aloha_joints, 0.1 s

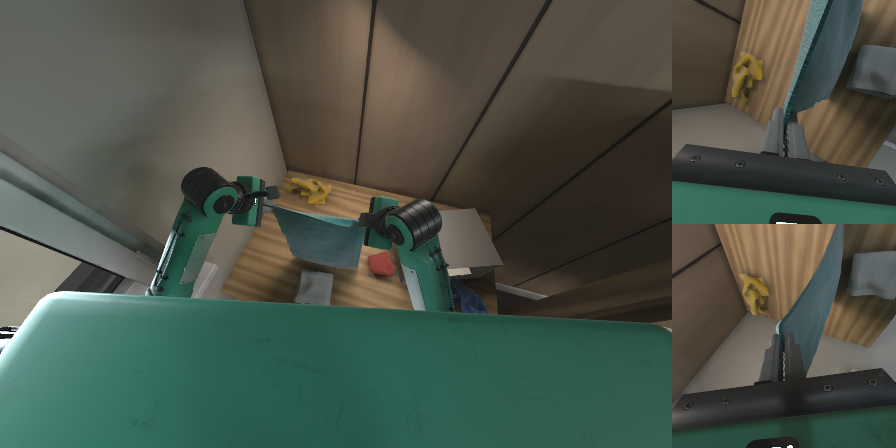R joints 7 3 -29 138 8 -105 127, 441 -49 1205, 50 34 -80, -86 12 -49, 3. L joints 12 27 -15 137 33 -103 -58, 476 200 1205, 47 -24 -85, -87 5 -49, 3. Torso joints 926. Base. Head 3 58. Camera 123 5 1702, 53 3 -85, 5 -100 0
[0.203, 0.468, -0.259, 2.386, 0.584, -1.794, -1.018, 0.03, 0.123, 0.054, -0.509, 2.408, 0.143, -1.829, 2.217, 0.03, 0.926, 0.000, 0.000, 0.000, 0.052, 1.012]

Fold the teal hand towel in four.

[0.202, 0.469, -0.259, 2.387, 0.583, -1.791, -1.019, 0.02, 0.123, 0.054, -0.510, 2.408, 0.141, -1.829, 2.217, 0.05, 0.926, 0.000, 0.000, 0.000, 0.050, 1.011]
